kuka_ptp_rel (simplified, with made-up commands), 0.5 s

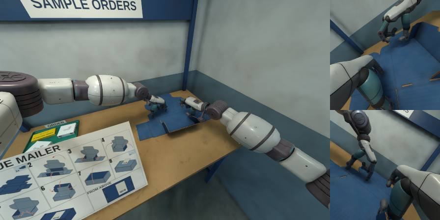R joints 73 45 -53 100 50 -30 11, 836 -104 61, 40 31 -86, 68 53 50, 27, tips 25 25 134, 25 91 135, 8 54 93. L joints 118 36 -110 85 93 -33 -1, 838 81 22, 0 0 -100, -65 76 0, 63, tips 21 -1 153, 21 -115 155, 8 -54 93. Torso joints 426. Base. Head 3 40. Camera 221 4 569, 77 4 -64, 5 -100 0

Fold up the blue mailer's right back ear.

R: PTP_REL {A1 13.96, A2 -8.19, A3 -5.26, A4 -24.07, A5 35.19, A6 -15.34, A7 -40.48}
R: SET_thumb({thumb_x -1.1, thumb_y 0.2, thumb_z -0.1})
L: PTP_REL {A1 0.55, A2 -0.20, A3 -0.98, A4 -0.02, A5 0.61, A6 0.59, A7 -0.06}
L: GRIP(48.5)
L: SET_thumb({thumb_x 0.0, thumb_y -1.4, thumb_z -0.1})
